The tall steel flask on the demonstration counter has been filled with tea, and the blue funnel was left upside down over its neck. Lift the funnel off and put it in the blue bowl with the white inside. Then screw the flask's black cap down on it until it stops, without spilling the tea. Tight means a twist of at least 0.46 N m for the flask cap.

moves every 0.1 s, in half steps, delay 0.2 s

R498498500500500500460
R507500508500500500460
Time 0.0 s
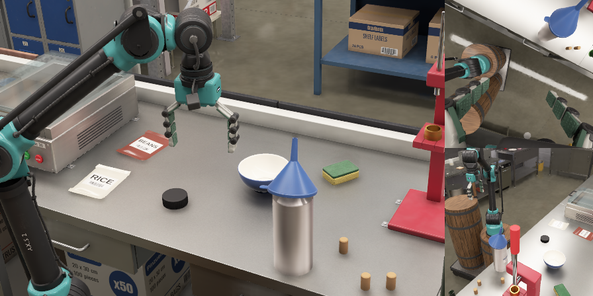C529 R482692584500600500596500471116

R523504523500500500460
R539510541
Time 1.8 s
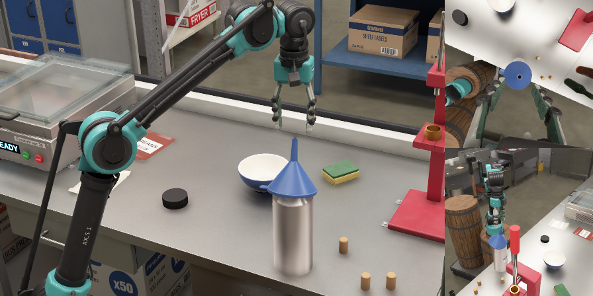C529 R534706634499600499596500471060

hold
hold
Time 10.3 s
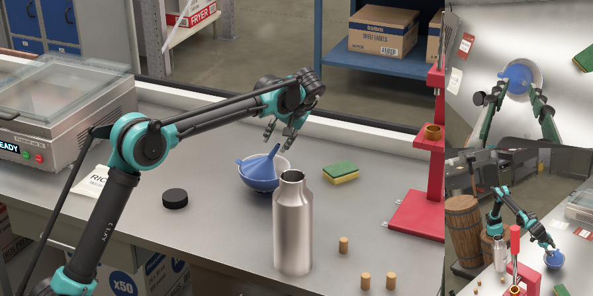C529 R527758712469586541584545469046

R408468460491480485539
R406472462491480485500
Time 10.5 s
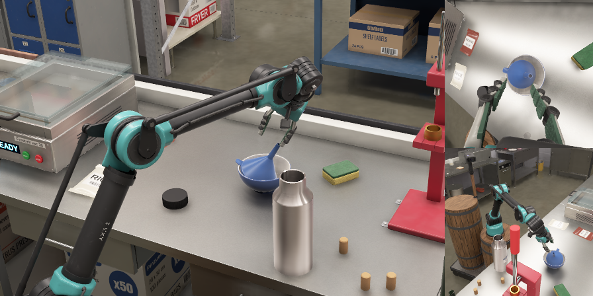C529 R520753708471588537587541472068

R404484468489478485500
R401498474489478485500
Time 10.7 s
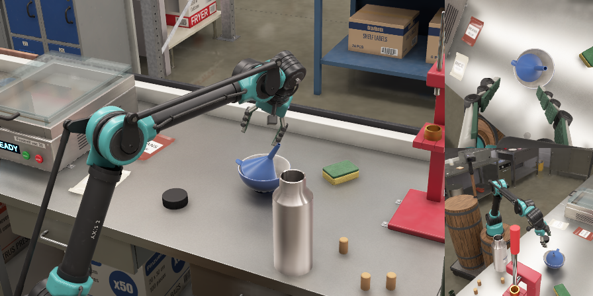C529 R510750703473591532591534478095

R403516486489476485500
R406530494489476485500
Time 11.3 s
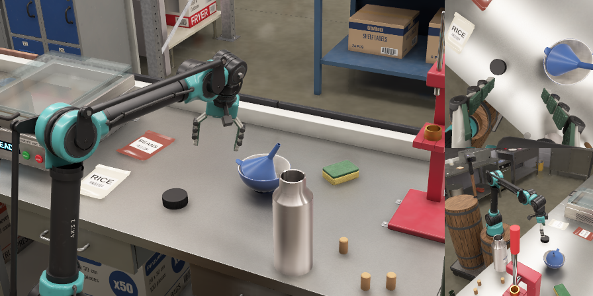C529 R480758700484597515599517500100

R425562515491480487500
R427564515491482489500
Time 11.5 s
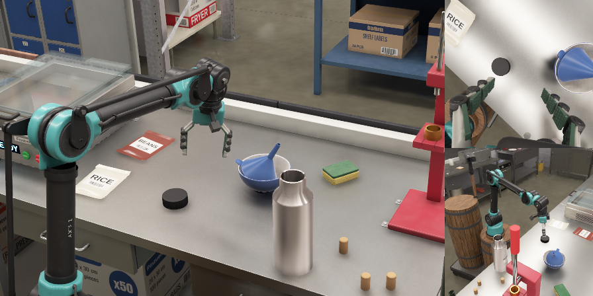C529 R472765702488599511599511507100

R433564510491482489500
R440562504493482490500
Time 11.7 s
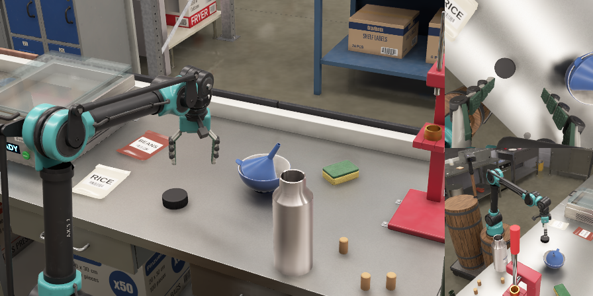C529 R464772703492600506599507514100

R454550499495486492500
R470532496496492496500
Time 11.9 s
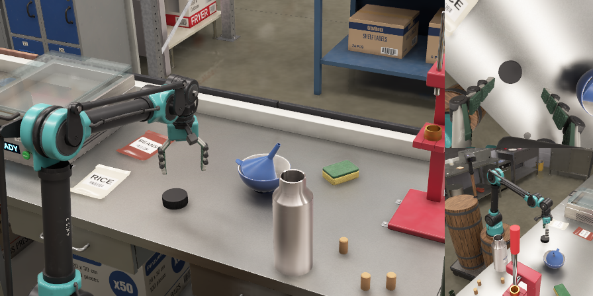C529 R456780704497600503598503521100

R486514497498496498500
hold
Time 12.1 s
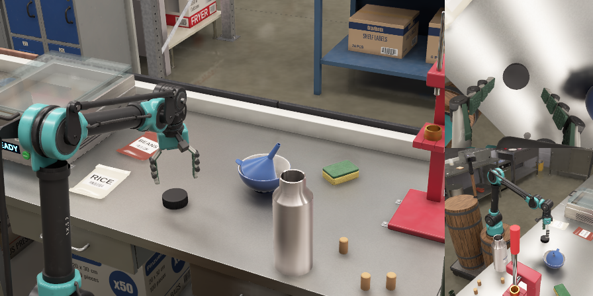C529 R452785704500600501597500525100

hold
hold
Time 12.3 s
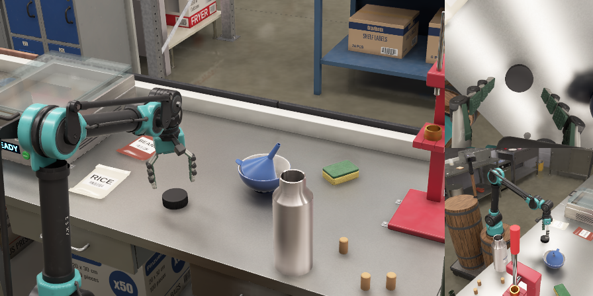C529 R451787704501600500597499526100

hold
hold
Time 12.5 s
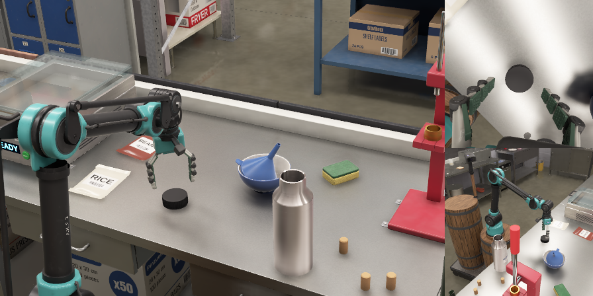C529 R451786704500600500597500526100

R502498498
hold
hold
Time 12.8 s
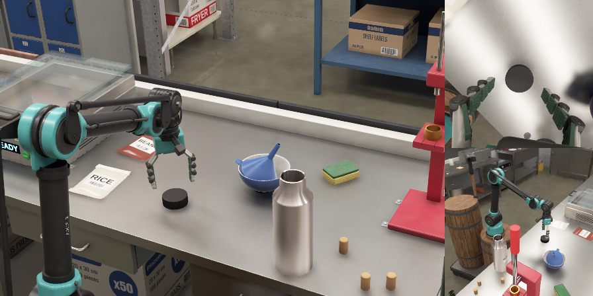C529 R451786704500600500597500526100

hold
R498516500500500500490
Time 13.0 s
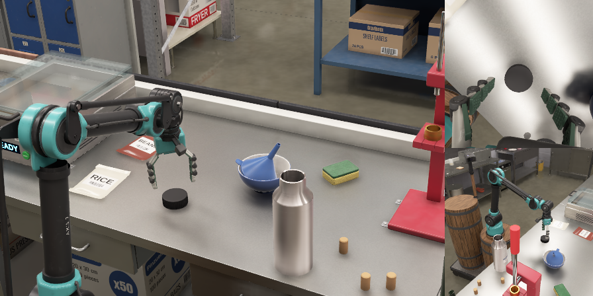C529 R452787704500600500597500526100

R498534500
R498542500
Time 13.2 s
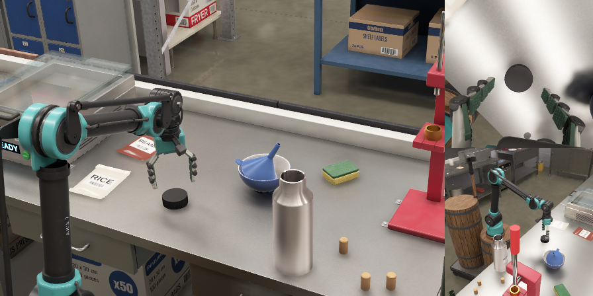C529 R452788704500600500597500526100

R498544500
R498540500
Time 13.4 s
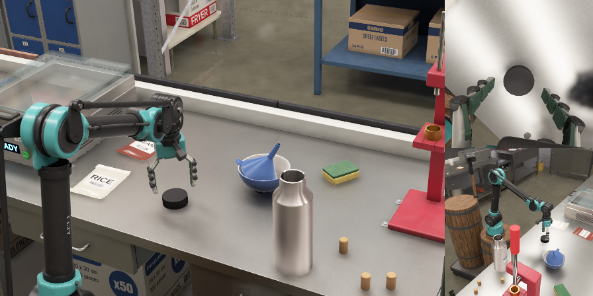C529 R451793704500600500597500526096

R498530498
R498514500
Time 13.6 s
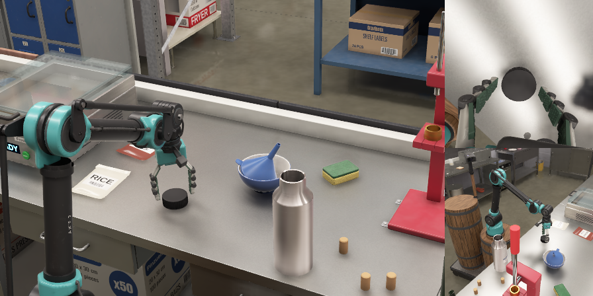C529 R451798704500600500597500526090

R500502500
hold
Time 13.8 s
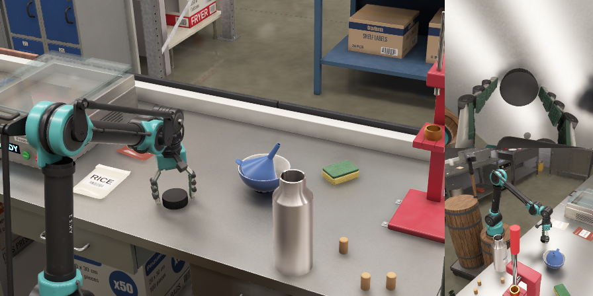C529 R451800704500600500597500526090

R498498498500500500470
hold
hold
